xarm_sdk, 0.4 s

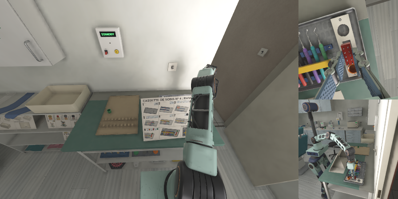R 656 -321 71, 7 1 -100, 0 -100 -1, 21. Base. Camera 3 131 682, 72 -3 -69, -4 -100 0
arm.set_servo_cartesian([655.6, -320.6, 71.4, -179.6, -3.9, -0.2])
arm.set_gripper_position(131)
base.move(0.0, 0.0, 0.0)

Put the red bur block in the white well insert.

arm.set_servo_cartesian([656.8, -320.7, 58.4, -180.1, -4.4, 0.0])
arm.set_gripper_position(84)
base.move(0.0, 0.1, 0.0)
